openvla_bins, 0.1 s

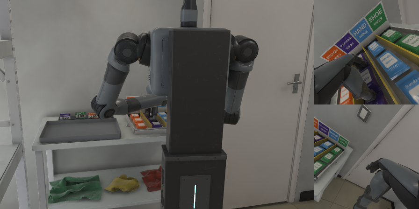R 387 -109 1549, -2 97 24, -10 -24 97, 96, tips 17 -13 122, 29 106 123, 6 107 125, -18 107 121. L -26 89 1665, -2 97 24, 23 24 -94, 72, tips 16 -2 124, 28 -91 125, 6 -91 125, -13 -41 66. Base. Camera 511, 2 -97 -24

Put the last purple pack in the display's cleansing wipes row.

128 128 128 128 128 128 255 128 128 128 128 128 128 128 128 128 128 128 128 128 129 127 128 128 128 212 128 127 128 128 128 128 128 127 127 128 128 128 128 128 128
